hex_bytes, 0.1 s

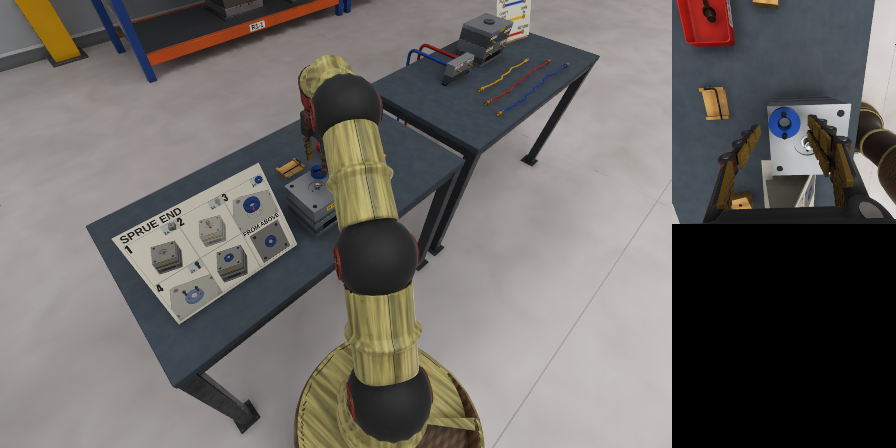R -58 722 826, 0 100 1, 68 1 -74, 76. Camera 909, 0 79 62, 100 0 0

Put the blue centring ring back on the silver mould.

8047FF8438008008006CB
